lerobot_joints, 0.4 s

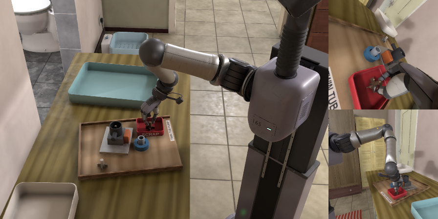R joints 117 40 -63 124 -62 75 23, 173 -461 47, 0 0 -100, 96 -28 0, 6, tips 13 26 104, 14 50 106, 5 38 53, -9 36 47. Torso joints 832. Base. Camera 1028 412 1070, -58 -54 -62, -69 73 1
{"j1.pos": 117.4, "j2.pos": 40.0, "j3.pos": -63.4, "j4.pos": 124.4, "j5.pos": -62.2, "j6.pos": 74.8, "j7.pos": 22.7, "grip.pos": 7, "thumb_x.pos": 13.0, "thumb_y.pos": 25.6, "thumb_z.pos": 104.4, "index_x.pos": 13.7, "index_y.pos": 50.1, "index_z.pos": 105.7, "middle_x.pos": 5.4, "middle_y.pos": 38.0, "middle_z.pos": 52.8, "ring_x.pos": -8.8, "ring_y.pos": 35.9, "ring_z.pos": 47.4, "t1.pos": 831.6, "forward.pos": 0.0, "left.pos": 0.0, "turn_left.pos": 0.0}

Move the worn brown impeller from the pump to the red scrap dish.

{"j1.pos": 117.4, "j2.pos": 40.0, "j3.pos": -63.4, "j4.pos": 124.5, "j5.pos": -62.2, "j6.pos": 74.8, "j7.pos": 22.7, "grip.pos": 30, "thumb_x.pos": 12.9, "thumb_y.pos": 12.4, "thumb_z.pos": 104.4, "index_x.pos": 13.0, "index_y.pos": 65.3, "index_z.pos": 105.6, "middle_x.pos": 5.4, "middle_y.pos": 37.0, "middle_z.pos": 56.8, "ring_x.pos": -8.8, "ring_y.pos": 34.9, "ring_z.pos": 50.9, "t1.pos": 831.6, "forward.pos": 0.1, "left.pos": 0.0, "turn_left.pos": 0.0}
